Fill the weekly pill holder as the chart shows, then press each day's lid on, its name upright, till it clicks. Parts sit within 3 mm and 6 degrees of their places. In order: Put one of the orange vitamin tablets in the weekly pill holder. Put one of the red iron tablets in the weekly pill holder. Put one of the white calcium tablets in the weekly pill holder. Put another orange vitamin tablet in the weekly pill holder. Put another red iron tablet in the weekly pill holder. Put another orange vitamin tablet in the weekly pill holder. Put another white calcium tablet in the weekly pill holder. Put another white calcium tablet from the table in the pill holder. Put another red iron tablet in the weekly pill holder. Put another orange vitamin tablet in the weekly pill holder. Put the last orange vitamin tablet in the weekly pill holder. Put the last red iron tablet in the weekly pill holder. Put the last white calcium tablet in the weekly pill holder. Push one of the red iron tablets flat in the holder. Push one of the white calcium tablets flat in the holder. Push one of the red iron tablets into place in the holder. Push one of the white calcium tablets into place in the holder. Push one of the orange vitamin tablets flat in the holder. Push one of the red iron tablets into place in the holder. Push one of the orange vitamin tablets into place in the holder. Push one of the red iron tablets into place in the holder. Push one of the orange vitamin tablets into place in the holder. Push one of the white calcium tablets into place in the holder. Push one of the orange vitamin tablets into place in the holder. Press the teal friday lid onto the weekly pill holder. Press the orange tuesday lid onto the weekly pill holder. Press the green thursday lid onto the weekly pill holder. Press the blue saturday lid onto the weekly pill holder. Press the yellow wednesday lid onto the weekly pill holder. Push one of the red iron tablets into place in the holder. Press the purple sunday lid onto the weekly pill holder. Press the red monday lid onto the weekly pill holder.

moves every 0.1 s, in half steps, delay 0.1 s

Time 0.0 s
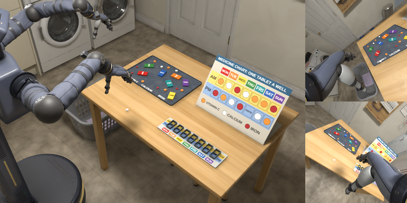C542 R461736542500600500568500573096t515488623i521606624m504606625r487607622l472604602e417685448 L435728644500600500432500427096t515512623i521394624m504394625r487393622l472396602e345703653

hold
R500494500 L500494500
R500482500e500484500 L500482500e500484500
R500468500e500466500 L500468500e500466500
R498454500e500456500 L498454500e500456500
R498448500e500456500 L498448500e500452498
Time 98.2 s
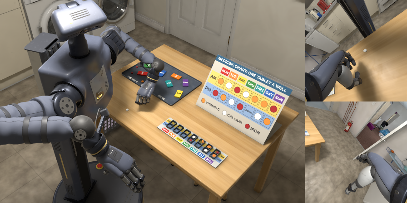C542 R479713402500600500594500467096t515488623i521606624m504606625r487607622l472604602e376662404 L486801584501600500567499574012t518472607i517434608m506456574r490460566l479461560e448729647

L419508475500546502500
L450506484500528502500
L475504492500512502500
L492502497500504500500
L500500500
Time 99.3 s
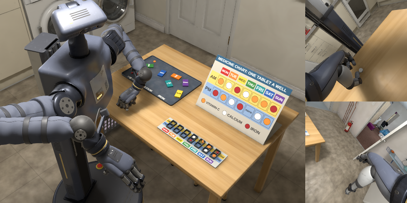C542 R479713402500600500594500467096t515488623i521606624m504606625r487607622l472604602e376662404 L467805578500600500589500545012t518472607i517434608m506456574r490460566l479461560e452729648

L500528500
L500518500
L500510500
L500504500
hold
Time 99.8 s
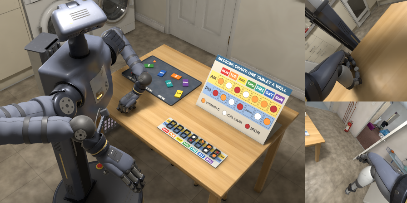C542 R479713402500600500594500467096t515488623i521606624m504606625r487607622l472604602e376662404 L467811578500600500589500545012t518472607i518434608m506456574r490460566l479461560e452733646

Lt500499499
Lt500495499i500504500
Lt500495500
Li501504500
Lt500498500i501504500
Li501504501
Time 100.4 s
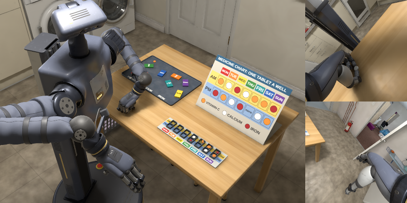C542 R479713402500600500594500467096t515488623i521606624m504606625r487607622l472604602e376662404 L467811578500600500589500545006t518468607i518438607m506457574r490460566l479461560e451733646

Lt500502500i499500500
Lt500500499i500501499m500500499r500500499l500500499
Li500501499m501500497r500500497l501500497
Lt500497499i500503499
Lm500500497r500500497
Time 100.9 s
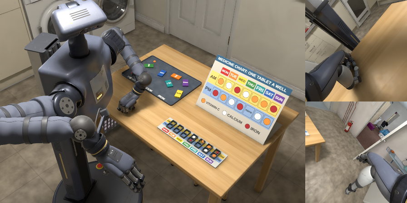C542 R479713402500600500594500467096t515488623i521606624m504606625r487607622l472604602e376662404 L467811579500600500589500545005t518468606i518439607m506456573r490460565l479461559e451733646

Lm500500497r500500497l500500498
Li500503500m500500497l500499498
Lm500500497r500499497
Lm500500497l500499498
Lt500497499
